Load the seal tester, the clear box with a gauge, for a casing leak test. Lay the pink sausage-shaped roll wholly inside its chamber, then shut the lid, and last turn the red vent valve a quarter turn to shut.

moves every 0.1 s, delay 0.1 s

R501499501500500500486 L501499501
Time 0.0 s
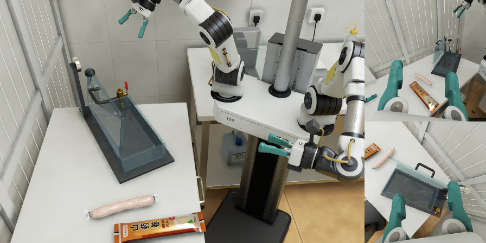C541 R457651549443573463419456539072e532628506 L559662414414507550549538579072e626626457

R502502496500501500500
R502508489499502499500
R503516476498504497500
R504524464498506495500
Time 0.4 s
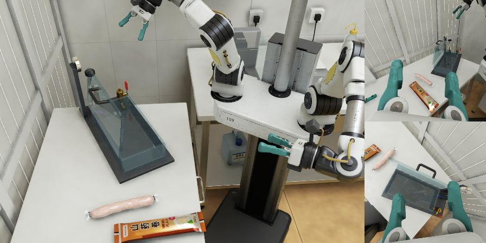C541 R458655544443574464420458542072e533631501 L559662414414507550549538579072e626626457

R505529455497508494500
R505531452497508494500
R505532451497508494500
R505533451496508494500
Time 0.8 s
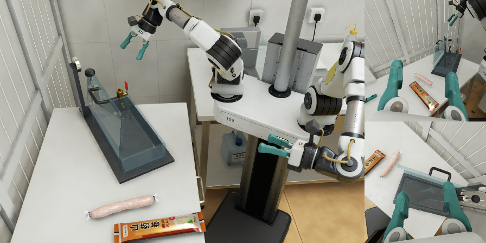C541 R459668525445577468422466553058e540642485 L559662413414507550549538579072e626626457

R505532451496508493500
R505532452497508493500
R505533451497508494500
R504533451496508494500
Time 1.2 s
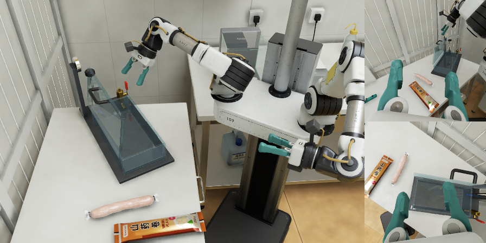C541 R461681504448580471426476563058e551655475 L559662414414507550549538579072e626626457

R504532451496508494500
R504532451496508494500
R505532451497508494500
R505532451497508494500
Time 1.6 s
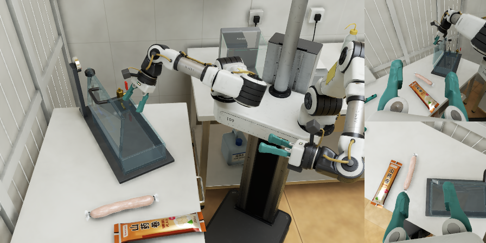C541 R463695484452583473433485573058e560666472 L559662414414507550549538579072e626626457

R504534452496508494500
R502537454496508494500
R500542461496509493500
R497548468496509493500
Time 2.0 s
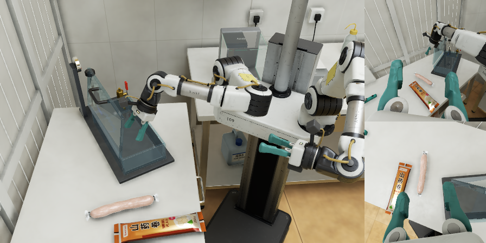C541 R464711465456586475442494581058e564673470 L559662413414507550549538579072e626626457

R494553478496509493500e490521495
R491556488496508494500e485522495
R489558495496508494500e480521496
R488558498496508494500e479520497 Le500500499
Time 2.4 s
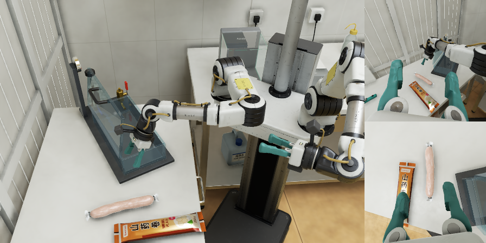C541 R460734458461589476452503588058e559682469 L559662413414507550549538579072e626627457

R488557498496508494500e477522498 Le501498498
R488557498496508494500
R489557499497508494500
R489554499497508495500
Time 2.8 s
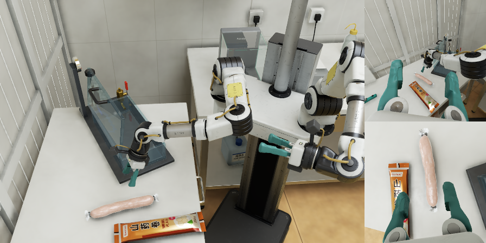C541 R456758457467591477464510593058e549691468 L559662413414507550548538579072e626626457

R491544499497506496500
R493531499497504497500
R496517500498503498500
hold
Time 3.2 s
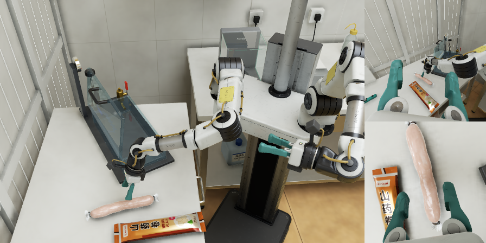C541 R453772457470592476471515595058e542697469 L559662414414507550549538579072e626626457

hold
hold
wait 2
R500498501
hold
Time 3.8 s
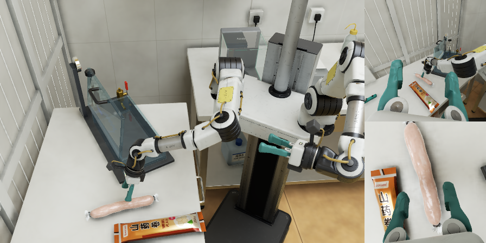C541 R453773457469592476472515595058e542696469 L559662414414507550549538579072e626626457

hold
hold
R498505499
R496512498
R494519496
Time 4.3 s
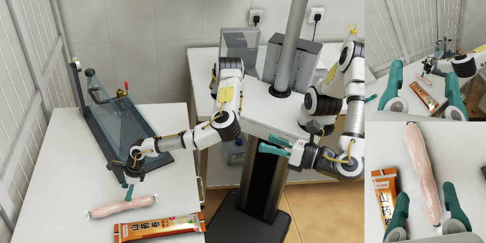C541 R452774456470592476471515595058e541698470 L559662414414507550549538579072e626626457

R493522495e490518506
R493522495e489517506
R494519496
R495515497
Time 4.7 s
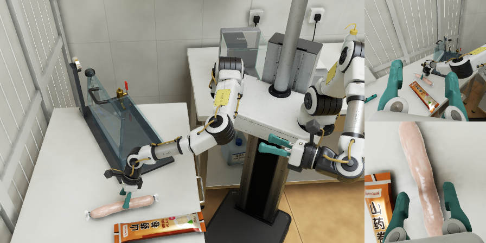C541 R449783454470592476471515595058e536704472 L559662414414507550549538579072e626626457

R496511498
R498506499
hold
hold
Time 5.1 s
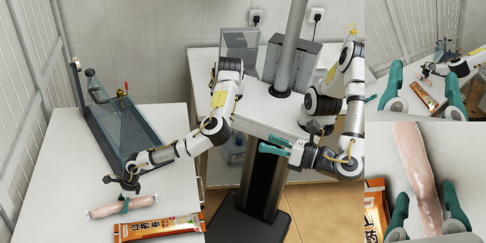C541 R448787453470592476472515595058e534705473 L559662414414507550549538579072e626626457

R501499501500500501477
hold
R500500500
hold
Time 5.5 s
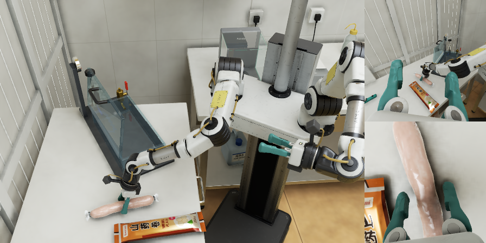C541 R448787453469592476471515595058e535706473 L559662414414507550549538579072e626626457

R500499501
hold
R501499501500500500496
R501499501
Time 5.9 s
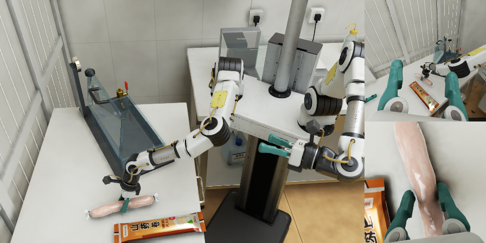C541 R448787453469592476471515595037e534706473 L559662413414507550549538579072e626626457

hold
hold
R501490501
R502480502
R506465502500502500500
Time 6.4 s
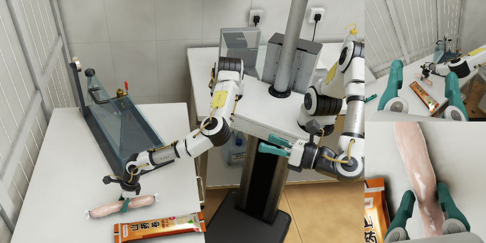C541 R448785453469592476471515595037e536704472 L559662414414507550549538579072e626626457

R514456504499505500500
R528458507499509500500
R541466509500513500500e547479493
R549473511500516500500
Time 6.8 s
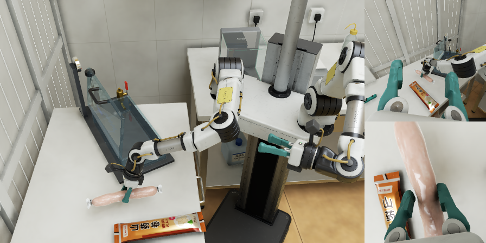C541 R455770455467592478480516597037e550694468 L559662414414507550549538579072e626626457

R551476512500517500500
R553478513500518500500
R552479514499518500500
R548480519499518499500e550479517
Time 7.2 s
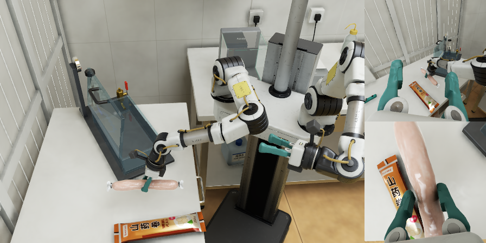C541 R476760459462591486504517599037e572684471 L559662413414507550549538579072e626626457

R542481525499519499500
R529483533500520500500
R516486540500520500500
R499491548500519500500
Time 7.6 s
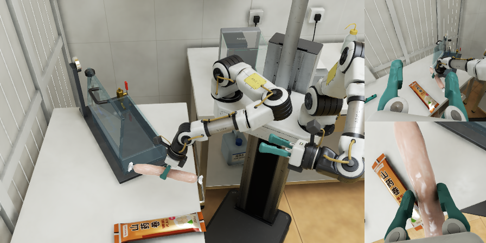C541 R491753470459591495530518594037e586677478 L559662413414507550549538579072e626626457

R486494553499518500500e486501493
R477497554499516500500
R473499553500514500500
R471499553500513501500
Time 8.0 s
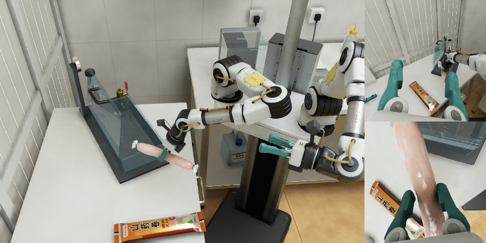C541 R485751491460591504551519584037e576678473 L559662413414507550549538579072e626627457

R471499552500513501500e454512485
R471499552500513501500e450513488
R471500552500513501500e446512492
R472500551500512501500e445511497
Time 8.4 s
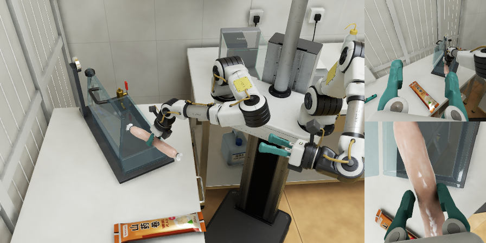C541 R473752511460591511565519573037e556682468 L559662413414507550548538579072e626626457

R472499552499513501500e443512502
R471499552499513500500
R471499551500513501500
R473499549500512501500
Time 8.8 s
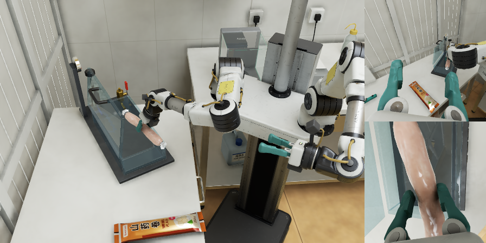C541 R461752532463592516577520560037e532686471 L559662414414507550549538579072e626626457

R476498544500511501500
R481498535500508501500e466506516
R488498523500506501500e479507512
R495498511
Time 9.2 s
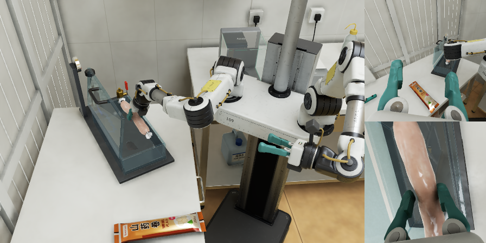C541 R452753548465591521585521549037e517689477 L558662414414507550549538579072e626626457

hold
R501499501
hold
hold
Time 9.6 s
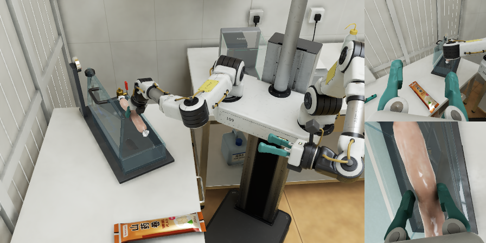C541 R451753549465591522585521548037e516689478 L559662414414507550549538579072e626626457

hold
hold
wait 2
R500506499
R499515499
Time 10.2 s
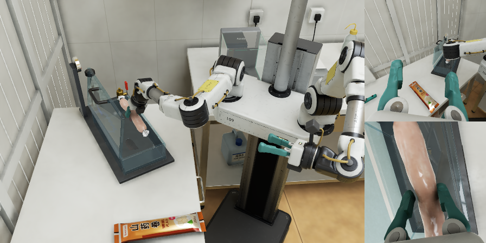C541 R451753549465591522585521548037e516689478 L559662414414507550549538579072e626626457

R497526498
R495534497
R494540496
R494541496e496523507
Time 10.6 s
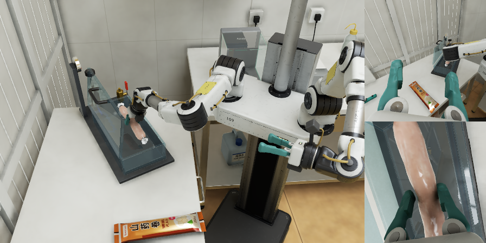C541 R448767548465591522585521548037e514695480 L559662414414507550549538579072e626626457

R495534496
R497524498
R498515498
R500511499500500500518
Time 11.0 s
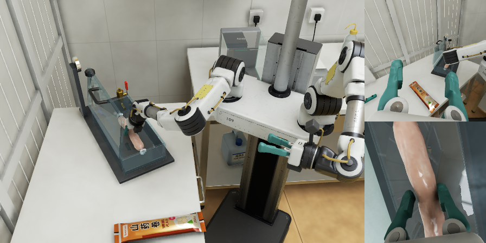C541 R446779547465591522585521548037e513702482 L558662414414507550549538579072e626626457

R500505500
hold
hold
hold
